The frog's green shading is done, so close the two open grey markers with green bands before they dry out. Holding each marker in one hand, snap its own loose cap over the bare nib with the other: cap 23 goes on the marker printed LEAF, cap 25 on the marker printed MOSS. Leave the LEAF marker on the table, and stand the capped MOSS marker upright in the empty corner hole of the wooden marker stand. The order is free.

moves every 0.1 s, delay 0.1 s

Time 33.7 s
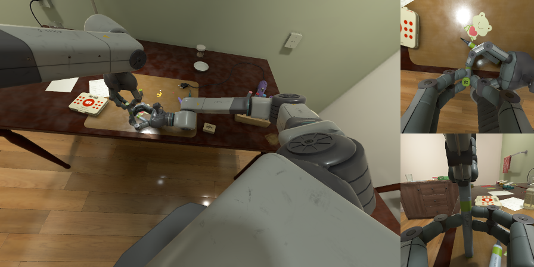C556 R444626347400500502502500600010t500486628i512513630m488513630e588585337 L447609347492600501600508499004t500512645i512491647m488491646e421524257

Li500507497m500506497
Lt500491496
Lt500490496i500508497m500507497
Lt500493497i500505498m500505498
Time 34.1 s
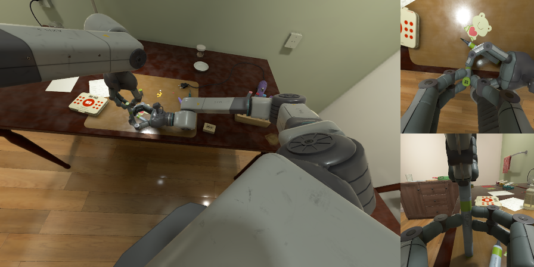C556 R444626347400500502502500600010t500486628i512513630m488513630e588585337 L447609347492600502600508499004t500512645i512491647m488492646e421524257

Lt500498499i500501499m500501499
Lt500501500i500499500m500499500
Lt500502500i500499500m500499500
Lt500502500i500498500m500498500
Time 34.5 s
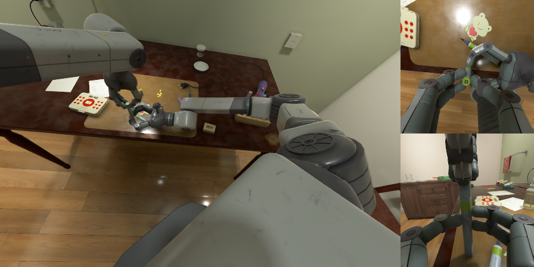C556 R444626347400501502502500600010t500486628i512513630m488513630e588585337 L447608347492600502600508499006t500513646i512490647m488491646e421524257

Lt500502500i500498500m500497500
Lt500506500i500492500m500493500
Rt500507497i500492496 Lt500504500m500493500
Li500495500
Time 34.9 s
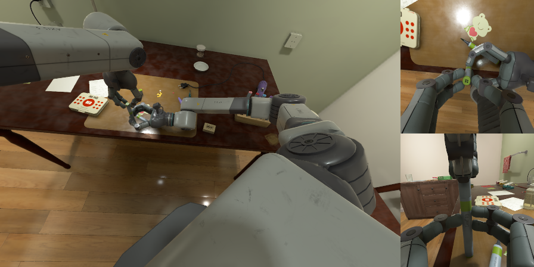C556 R444626347400500502502500600010t500486628i512513630m488513630e588585337 L446608347492600502600508499012t500516646i512487647m488487646e421524257

hold
L500497498
L500490498
L499483499500499500500
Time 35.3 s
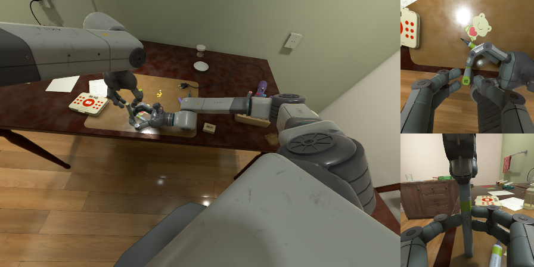C556 R444626347400500502502500600010t500485628i512512630m488513630e588585337 L447608347492600502600508499020t500519646i512482647m488482646e421524257

L496480499500495499500
L492482498500490499500
L488490498501485499500
R500499499 L485498498501482499500e498500499
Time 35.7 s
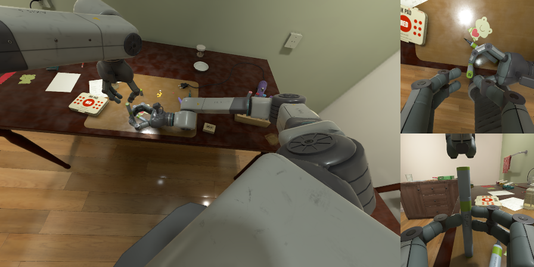C556 R444626347400500502502500600010t500485629i512512630m488512630e588585337 L445601347492600501599508507020t500519646i512482647m488482646e420521256

R500492499 L484502498501482498500e499500500
R502485500499501499500 L485502499501482498500e497504500
R505480502497503496500 L485502498500481499500e497506500
R508481504494505493500 L485502497500481499500e499503500
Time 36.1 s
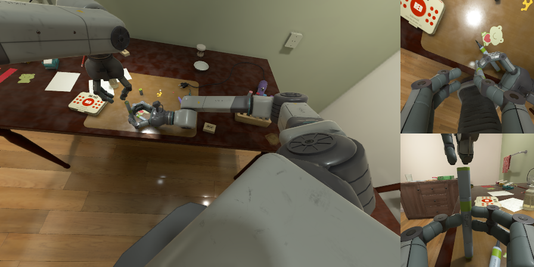C556 R445623347400502503503502600010t500485629i512512630m488512630e590582337 L438602347495600500593505537020t500519646i512482647m488482646e418521254

R511488506491506490500 L485504497501482498500
R513493508490508488500 L484503498501482498500
R513495508490509488500 L484501498501481499500
R514498507490509489500 L485503498501481499500
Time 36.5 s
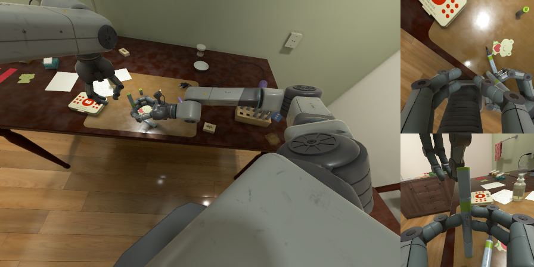C556 R449618350402516511513512598010t500485629i512512630m488512630e595576337 L432603346497600500581503559020t500519646i512482647m488482646e416520253

R514498507490509489500 L486502498501482498500
R513499506489510489500 L486502498500483498500
R512499507490510489500 L489501498500488499500
R513501506490510489500 L494501498501493500500
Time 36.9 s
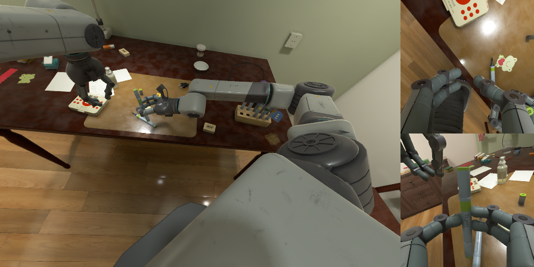C556 R456619355410537521532525592010t500485629i512512630m488512630e599571336 L425605346500600500560500580020t500519646i512482647m488482646e413522252

R513500508490511490500 L498499498501496500500
R512502507490512490500 L500498498500499500500
R512502507490512491500
R512503507489511491500
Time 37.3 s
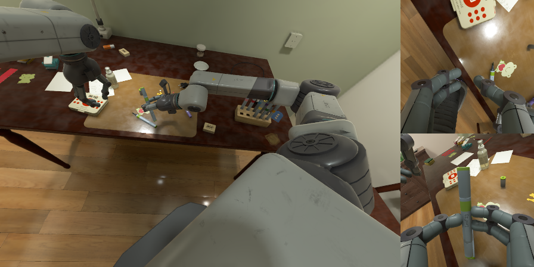C556 R461620359420552528548531582010t500485629i512512630m488512630e600570336 L424605346500600500556500583020t500519646i512482647m488482646e413522252

R511504507489511491500
R510504507490512491500
R511504507490512491500
R511505507490512490500
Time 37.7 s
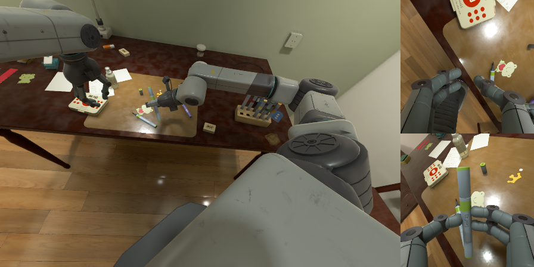C556 R466623363433567531566535566010t500485629i512512630m488512630e598570337 L424605346500600500556500583020t500519646i512482647m488482646e413522252

R510505507490512491500
R510505508490512491500
R510506507490512491500
R510506507490513491500
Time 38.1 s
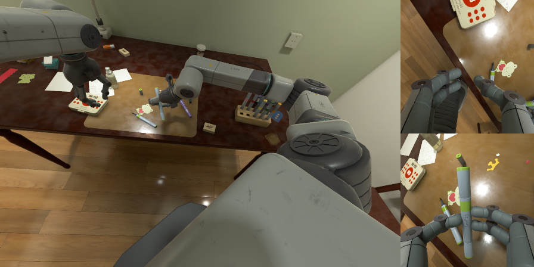C556 R471626366449580530581534548010t500485629i512512630m488512630e595572339 L424605346500600500556500583020t500519646i512482647m488482646e413522252

R509507506490513492500
R509507506490513492500
R508507506490512491500
R508507507490512491500
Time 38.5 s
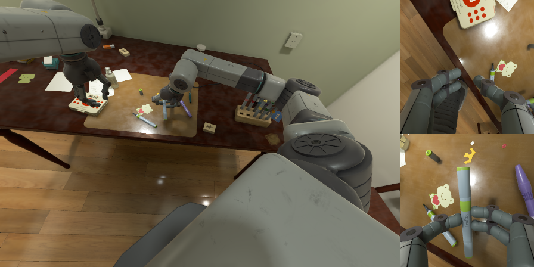C556 R476631370467591525593527523010t500485629i512512630m488512630e588575341 L424605346500600500556500583020t500519646i512482647m488482646e413522252

R508508506490513491500
R508507506490513491500
R508507506490512491500
R508508506490512492500
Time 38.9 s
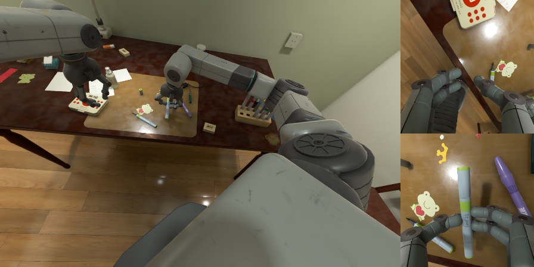C556 R480634373482597516598518504010t500485629i512512630m488512630e582577343 L424605346500600500556500583020t500519646i512482647m488482646e413522252

R507508505491512492500
R507508504491512492500
R505510503493509494500
R503512502496506496500
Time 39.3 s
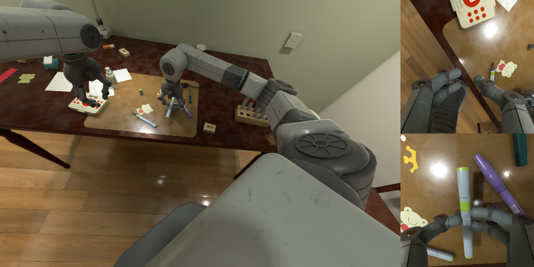C556 R484639375496600503599505484010t500485629i512512630m488512630e576580344 L424605346500600500556500583020t500519646i512482647m488482646e413522252

R502512501
R501510499
R500507499
R500503499
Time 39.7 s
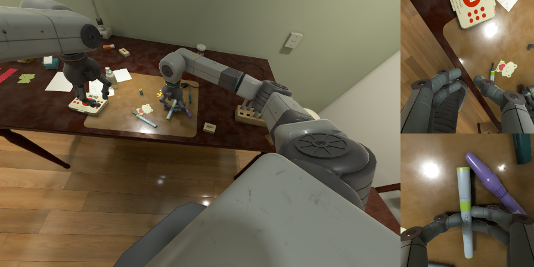C556 R485644376500600499598500479010t500485629i512512630m488512630e573581344 L424605345500600500556500583020t500519646i512482647m488482646e413522252

R500501499500500500500
hold
hold
Lt500501500i500499500m500499500
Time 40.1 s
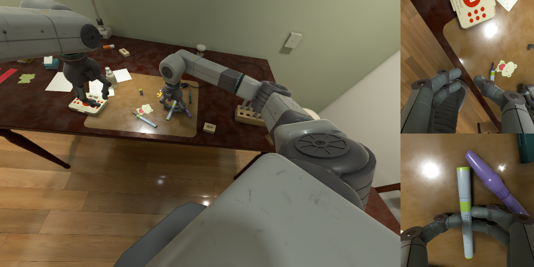C556 R484645376500600500598500479010t500485629i512512630m488512630e573582344 L424605346500600500556500583020t500519646i512482647m488482646e413522252

Lt500510503i500490502m500490503
Lt500528505i500472504m500472505
Lt500545502i500460502m500460502
Lt500543498i500459498m500459498
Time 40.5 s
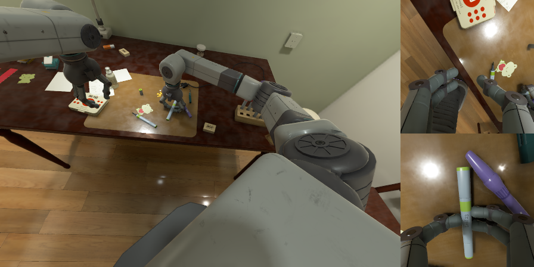C556 R484645376500600500598500479010t500485629i512512630m488512630e573582344 L424605346500600500556500583054t500536650i512465651m488465651e413522252

Lt500530495i500470496m500470496
Lt500515496i500481496m500481496
hold
hold
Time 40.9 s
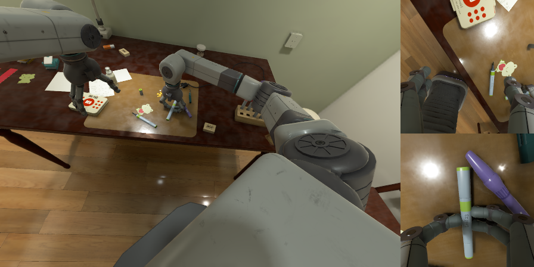C556 R484645376500600500598500479010t500485629i512512630m488512630e573582344 L424605346500600500556500583126t500573647i512430648m488430648e413522252

Rt500506498i500495498m500495498 L500499499t500498499i500503499m500502499
Rt500502499i500498499m500498499 Lt500492500i500509500m500509500
Rt500499500i500501500m500501500 L502501499t500489500i500512500m500512500
R500499499t500498500i500501500m500501500 L503502500t500489500i500511500m500511500
